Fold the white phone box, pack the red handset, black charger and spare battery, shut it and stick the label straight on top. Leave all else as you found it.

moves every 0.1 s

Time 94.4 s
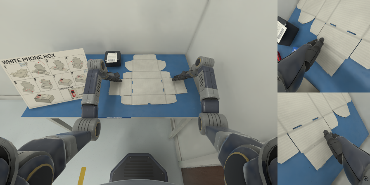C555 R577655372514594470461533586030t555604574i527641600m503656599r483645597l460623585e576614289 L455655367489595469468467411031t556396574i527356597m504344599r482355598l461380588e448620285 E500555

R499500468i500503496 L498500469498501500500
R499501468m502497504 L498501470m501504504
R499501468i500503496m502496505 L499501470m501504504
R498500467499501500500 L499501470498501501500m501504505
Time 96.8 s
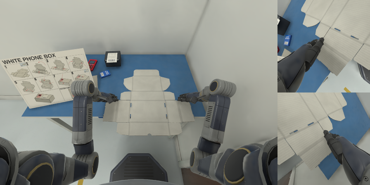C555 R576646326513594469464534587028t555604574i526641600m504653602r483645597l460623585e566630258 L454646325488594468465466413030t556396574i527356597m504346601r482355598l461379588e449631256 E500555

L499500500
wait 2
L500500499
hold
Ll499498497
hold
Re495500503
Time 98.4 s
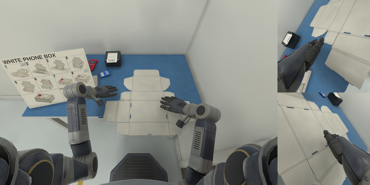C555 R548653320499600503445497584027t555604574i526638604m504653602r483645597l460623585e546630229 L451648340495600498446495416030t556396574i527356597m504347602r482355598l460379588e448631254 E500555

R460522488516491509500 L494507519513509495500
R461525489516491508500 L494509519513509495500
R462525489516492508500 L494510520513509495500
R468525491514493507500 L494510519513509495500
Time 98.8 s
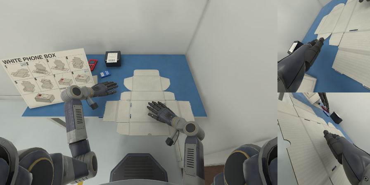C555 R530663316484595526437470571028t555604574i527640601m504653602r483645597l460623585e538622212 L449652350503598517435515425030t556396574i527356597m504347602r482355598l460379588e448631255 E500555

R475525493511494506500 L494510519514509494500
R486523495507497503500 L495511519514509495500
R495519497503499501500 L495511517512508496500
R499511499 L497507510508505497500
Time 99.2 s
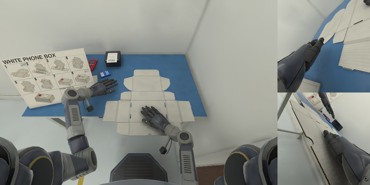C555 R522673314477591535435459564029t555604574i526643598m504653602r483645597l460623585e539620209 L446657359514593535428534439030t556396574i527356597m504347602r482355598l460379587e446631258 E500555

Ri501501498
Rt499500500m500500499
Ri501500499 L500499499
Rt500500501i502500499m500499500
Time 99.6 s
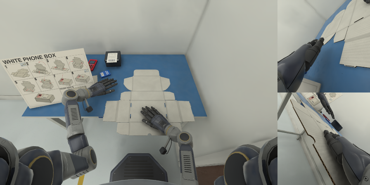C555 R522673315476590536436458564030t555604574i526644597m504653601r483645597l460623585e539621209 L446658360516592537428536441030t556396574i527356597m504347602r482355598l460379587e446631259 E500555

Rt501500501i502500498m500500501
Rt500500501i502500498
Rt501499501i502500498 L501499499
Rt502499501i502499498m500499500
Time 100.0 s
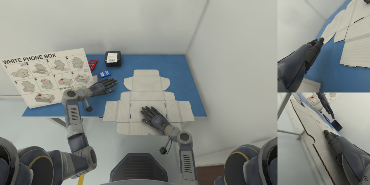C555 R522673315476590536436458564030t555604574i526644597m504654602r483645597l460623585e539621209 L446658360515592537428536441030t556396574i527356597m504347602r482355598l460379587e446631259 E500555

Ri501497501m500500499
Rt501499501i501499499m500499500 L500499499
Rt502498501i501500497
R500502500503499499500t501499501i501500498 L501500501
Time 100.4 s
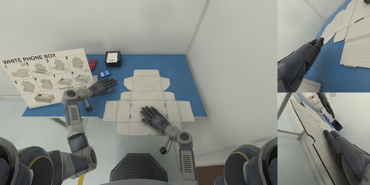C555 R522673315476590535436458564030t556604574i527644594m504654601r483645597l460623585e539621209 L446657360515592537428536441030t556396574i527356597m504347602r482355598l460378587e446631259 E500555

R500503502509499499500t501499502m500499502 L502503504500502500500l500498497
R500503504514500499500i499500502m500499502 L504505506500504500500
R500503505516500498500i499499504 L504505507500504500500
R500504506516500498500i499500503m501500500 L504505508500503500500
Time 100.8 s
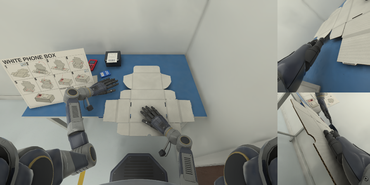C555 R522674317476583551435447555029t555604574i527644595m504653603r483645597l460623585e538620208 L447660362517592536425536444030t556396574i527356597m504347602r482355598l461379587e445630262 E500555

R500504506516500499500i499498504m500500499 L504504508500503500500
R500503506515500499500t502498502i499499501e502503505 L505505507500504500500
R500503506513500499500i500499501 L508504507500505500500
R501503505510500499500 L517503508501505500500
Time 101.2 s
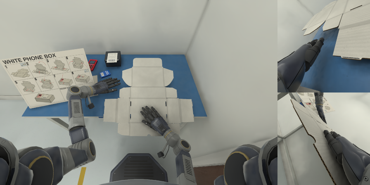C555 R522674320476571566436437544029t555604574i527644596m504653602r483645597l460623585e538621210 L449662365519592535423536448030t556396574i527356597m504347602r482355598l461379587e444629267 E500555

Ri500499502m500501500 L528501508501506500500
Rm500501500 L536501508500508500500
Rm500499502 L539500508500509500500
R501501500499501498500m500499501 L536500507500508500500
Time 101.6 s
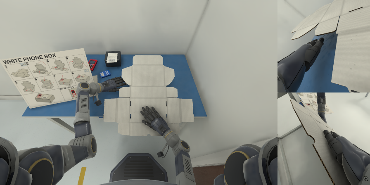C555 R522675321476566571436434540030t555604574i527644596m504654601r483645597l460623585e538622211 L464663370523592533417536458030t556396574i527356597m504347602r482355598l461379587e445627271 E500555

R501501499497501498500t502498502i499498502 L532499506500507500500
R500501498493500499500 L523497503500506500500
R500500496487500499500i499498502 L512495500500504500500
R500499494484500498500i499498503 L505495497
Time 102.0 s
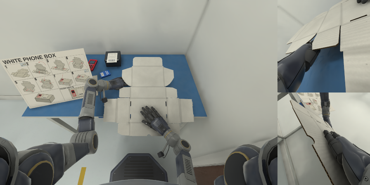C555 R522675319476573564436439546031t556604575i527645595m504655600r483645597l460623585e539621209 L474662371526592530413536465030t556396574i527356597m504347602r482355598l461378587e446626275 E500555

R500498493482500498500r500500499 L502494495500502499500t502500500
R500499493482500499500m500498503 L501493494500503499500
R501500494482501499500t499501499i500496504m501496504r500498502e513502499 L501492494499503500500t501500500i500499499
R501501495484501498500r500498502 L503490490498505500500t498499500
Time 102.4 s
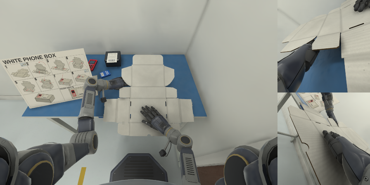C555 R522673316475586545436451559034t557603576i526645596m504657597r482648593l460624584e543620208 L475659369527592528412536468030t558397574i527356597m504347602r482355598l461378587e446626275 E500555

R501503497488501497500m500496505r500496505 L506486484498509499500i500499498
R501506498491501497500t499501499r499495506 L507486477498511499500i500501500
Rr499494508 L507489470497512499500t501500499i500500499
Ri499497504m499493509l499498503 L506496465497510500500t506501498i500501500
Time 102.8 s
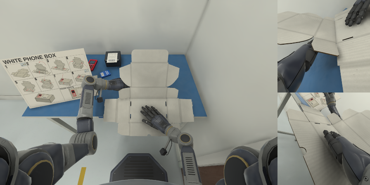C555 R522672315476589539436455562032t556604575i527644596m505658596r483649592l461624583e544620207 L477655362532592522410536478028t549394576i527356596m504347602r482355598l460378587e446626274 E500555

Rm499492509r498493509l499497503 L503502463t509502498
Ri499496504m499492510l499498502 L502507464t512503498i500500501
R501505499495500498500m499492509r498493507 L501512467t510502498i500500501
Rm499493507r499496504l500501499 L501516473t511503499
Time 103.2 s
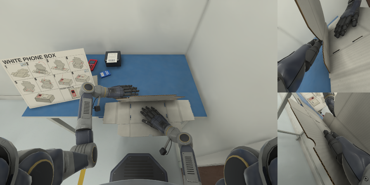C555 R522673314476590537436457563029t555604574i527643597m505653603r482643600l460622586e544621207 L478657346533593518408536482028t551394574i527356596m504347602r482355598l460378587e447630262 E500555

Ri499497504m499493506r500499501 L500517478t510503499
Ri499497504m499495504 L500507492
Rr501501499 L501490511
Ri499497503m499496504r501501499 L501482527t510505501
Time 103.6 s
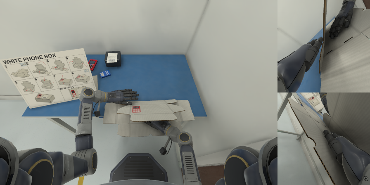C555 R522673315476590536435457563028t555604574i527643598m505651603r482642600l460623585e544621208 L478659344533593518408536482028t556395573i527357597m504347602r482355598l460378587e447631260 E500555

Rr501502498 L500482537501500500500t507504501
Ri499498502m499497504 L498490539502497500500t504503502
Rr500502498 L495499538503493501500t505503502
L487505533503490501500t503502501
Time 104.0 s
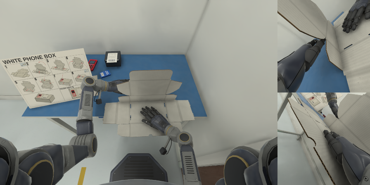C555 R522673314476590536435458564029t556604574i527643597m505652603r482644599l460623585e544621208 L478655358532593520409536480032t562399574i527357597m504347602r482355598l460378587e445626273 E500555

L475509526503488501500t495498500
R501502500m499497503 L466509518502488501500t492496500l500499498
R501501500 L462506511501490501500t492496500
R501497500t500499501 L464497501499493502500
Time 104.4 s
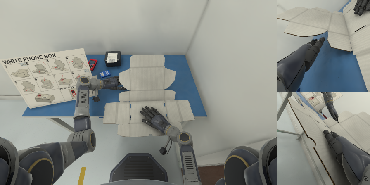C555 R522673314476590536435458564029t555604574i527643597m505652603r482645597l460623585e544621208 L464658369527592527413535465030t558397575i527357597m504347602r482355598l461379587e443625276 E500555

R501492500 L470486489495497504500l499498497
R501487499m498499502 L476477480492499506500
R501483499i500501499m500502498 L479472475490501506500
R500481499t500501500i501502498m501503497 L480470472489502506500t501500500
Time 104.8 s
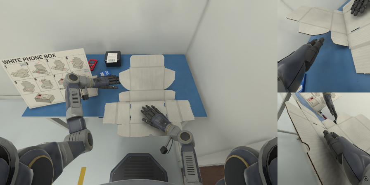C555 R522669314477591535435459564028t555603575i526641599m503651605r482645597l460623585e544620207 L453652363520596520413527460029t556396575i527357597m504347602r482355598l460379588e440625275 E500555

R500482499m501503496 L480469472488502506500
R500487499m501503496 L485477478490502505500
R500494499t501500500m500503496 L493489489
Rt500500499 Lt498499500
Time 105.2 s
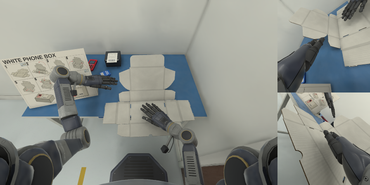C555 R522663314478591535435459564028t555604575i527643597m504651605r482645597l460623585e544620206 L445641352513599506410514459030t557397574i527357597m504347602r482355598l460379588e437624277 E500555

R501499500 L500499499
Rt498501500
Rt494502500 Lt501500500 B496500500
Rt498501500 B485502500
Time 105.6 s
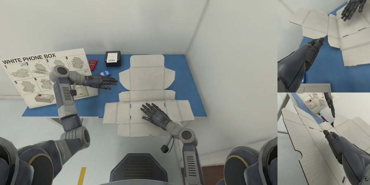C555 R522663314478591535435459564028t556604574i527643597m504651605r482645597l460623585e544620206 L445641352513599505410514459029t556396574i527357597m504347602r482355598l460379588e437624277 E500555

B469503500
Rt503499500 Lt499500500 B456505499
Lt498499500 B448505499
R500499497 B447505500
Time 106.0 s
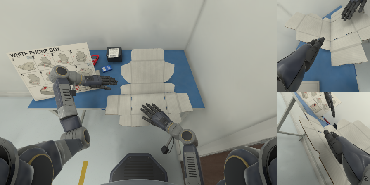C555 R522662313477591535435459564028t555604574i527643597m504651605r482645597l460623585e544620205 L445640351513599506410514459030t557397574i527357597m504347602r482355598l460379588e437624276 E500555

Lt499500500 B453505500
B464504499
B478502499
Lt500499500
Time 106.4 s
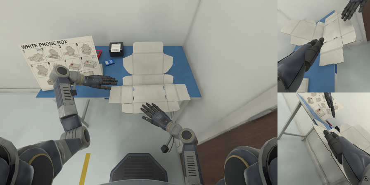C555 R523662315478591535435459564028t556604574i527643597m504651605r482645597l460623585e544620207 L445641353513599506410515459029t556396574i527357597m504347602r482355598l460379587e437624278 E500555

hold
hold
hold
Lt501500500
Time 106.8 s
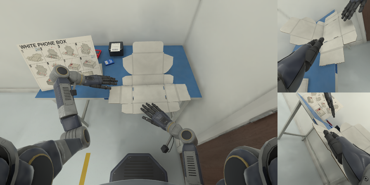C555 R522663314477591535435460565028t556604574i527643597m504651605r482645597l460623585e544620205 L445641352513599505410514459029t556396574i527357597m504347602r482355598l460379587e437623276 E500555

Lt501500500
hold
L501500500t498500500
Lt500501500
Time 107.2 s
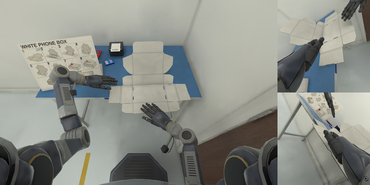C555 R522663314478591535435459564028t556604574i527643597m504651605r482645597l460623585e544620206 L445641352513599505410514459029t556396574i527357597m504347602r482355598l460379587e437624277 E500555

Lt499500500
Lt502501501l500498498
Lt516514509i499507508m500504505r500501501
Lt522541526i497520518m500515513r501509508l501500500
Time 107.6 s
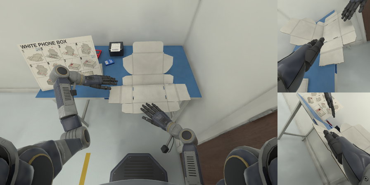C555 R522663314478591535435459564028t556604574i527643597m504651605r482645597l460623585e544620206 L445641352513599505410514459031t559399576i526358599m504348603r482355598l460377586e437624277 E500555

Lt506571542i495529522m500531519r503520516l505507507
Lt467589542i496528518m500535517r504529520l508512512
Lt445578526m500531510r504523514l509513512
Li499510505r502517508l506510508
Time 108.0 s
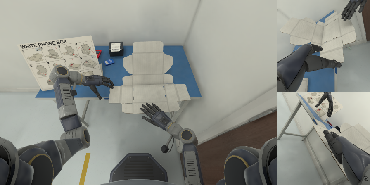C555 R522663314478591535435459564028t556604574i527643597m504651605r482645597l460623585e544620206 L445641352513599505410514459077t557476622i522387621m504381623r486379616l466385595e437624277 E500555

Lt474525498r501511503l503505504
Lt490510497l502504503
Lt493504498m500501500
R502498494497500500500 L508499501500501501500t495497501i500502501m500502500r500504501l502505503
